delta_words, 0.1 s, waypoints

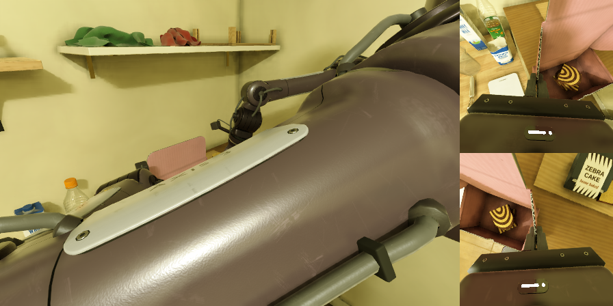R -15 398 704, -33 94 10, 29 0 96, 2. L -193 406 497, -26 71 65, 93 0 36, 2. Base. Camera 1472, 0 41 91, 100 0 0

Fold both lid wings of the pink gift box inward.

R left 9 near 17 cw 17 close 2 L right 19 away 13 ccw 17 close 2 B500500500
